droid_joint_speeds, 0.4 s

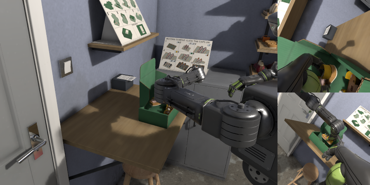R joints 63 99 -65 133 123 -35 -38, 349 -241 1052, 18 29 -94, 54 77 34, 72, tips 15 3 124, 24 90 126, 6 90 125, -10 40 66, -22 39 59. L joints 86 3 -91 76 30 -103 72, 602 38 1018, 16 46 -87, -95 -18 -27, 31, tips 10 -20 124, 23 -66 125, 6 -65 125, -10 -43 56, -22 -42 51. Torso joints 442. Base. Camera -252 703 1515, 79 -47 -41, -51 -86 1

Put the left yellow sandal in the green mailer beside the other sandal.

[0.00, 0.00, 0.00, 0.00, 0.00, 0.00, 0.00, 0.25, 0.000, 0.000, 0.000, 0.000, 0.000, 0.000, 0.000, 0.000, 0.000, 0.000, 0.000, 0.000, 0.000, 0.000, 0.000, 0.00, -0.03, 0.00, -0.07, -0.01, 0.01, -0.01, 0.84, -0.001, 0.017, 0.005, 0.000, -0.007, 0.003, 0.000, -0.006, 0.005, 0.000, 0.000, 0.000, 0.000, 0.000, 0.000, 0.000, 0.000, 0.000, 0.000]
